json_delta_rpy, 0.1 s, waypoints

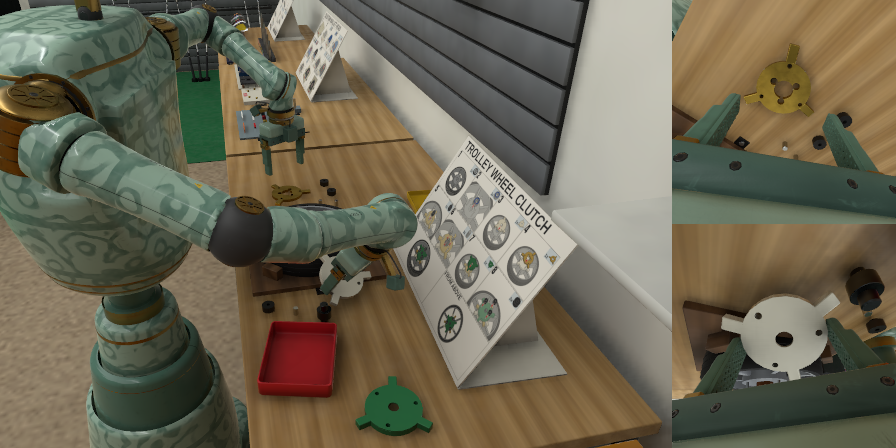R 460 -39 42, -39 39 -83, -62 -78 -7, 89. L 285 397 77, 1 0 -100, 71 71 0, 92. Base. Camera 501 -909 679, -5 86 -51, 100 6 -1

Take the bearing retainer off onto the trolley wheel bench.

{"right": {"position": {"x": 27.9, "y": -18.9, "z": 11.1}, "rotation": {"roll": -10.8, "pitch": -10.9, "yaw": 0.5}, "grip": 0.72}, "left": {"position": {"x": -0.1, "y": 0.1, "z": 0.0}, "rotation": {"roll": -0.4, "pitch": 0.0, "yaw": 0.0}}, "base": {"forward": 0.3, "left": 0.0, "turn_left": -0.1}}
